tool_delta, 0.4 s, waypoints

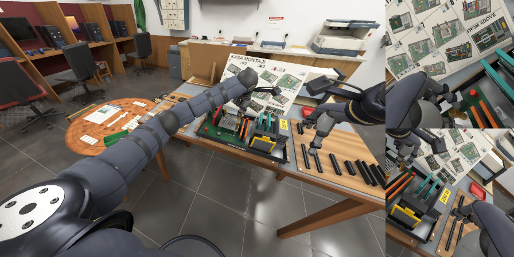R 332 266 255, 0 100 0, 44 0 90, 96, tips 15 -12 123, 21 106 124, 4 106 125, -13 107 122, -28 104 102. L 240 372 520, 0 100 0, -42 0 -91, 0, tips 4 -35 124, 26 -54 125, 7 -44 71, -10 -40 63, -21 -39 58. Base. Camera 1263, 0 68 73, 100 0 0

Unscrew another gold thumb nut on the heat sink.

R500500500t500500500 L500499501t512491498i495509497m500500499r500500500l500500500 B500500500
